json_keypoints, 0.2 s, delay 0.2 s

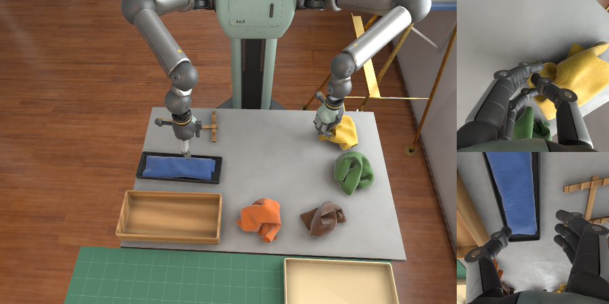R 620 -218 904, -3 1 -100, -100 3 3, 71, tips 0 -45 145, 23 44 147, 0 44 147, -23 44 147. L 484 278 818, 1 1 -100, -42 91 0, 0, tips 0 6 144, 23 6 143, 0 -11 150, -23 8 143. Base. Camera 1269 -16 1870, -54 -6 -84, -5 100 -4
{"right": {"points": [623.3, -218.7, 1023.6, 665.2, -219.0, 902.4, 574.5, -216.3, 905.0], "thumb": [0.0, -44.8, 145.3], "index": [23.0, 43.7, 146.8], "middle": [0.0, 43.7, 146.5], "ring": [-23.0, 43.6, 146.7]}, "left": {"points": [482.3, 276.9, 938.5, 479.7, 286.7, 818.5, 488.0, 268.5, 818.5], "thumb": [0.0, 5.7, 144.5], "index": [23.0, 5.7, 142.9], "middle": [0.0, -10.6, 149.6], "ring": [-23.0, 8.1, 143.0]}, "base": [0.0, 0.0, 0.000]}

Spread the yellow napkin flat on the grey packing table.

{"right": {"points": [602.7, -217.3, 1034.7, 642.4, -203.1, 915.0, 559.9, -200.8, 916.4], "thumb": [0.0, -42.3, 145.3], "index": [23.0, 39.4, 146.9], "middle": [0.0, 39.2, 146.5], "ring": [-23.0, 39.2, 146.7]}, "left": {"points": [480.8, 266.3, 991.1, 484.1, 276.9, 871.2, 491.6, 258.4, 871.4], "thumb": [0.0, -8.5, 137.0], "index": [23.0, 5.5, 142.8], "middle": [0.0, 6.5, 142.6], "ring": [-23.0, 8.0, 142.5]}}
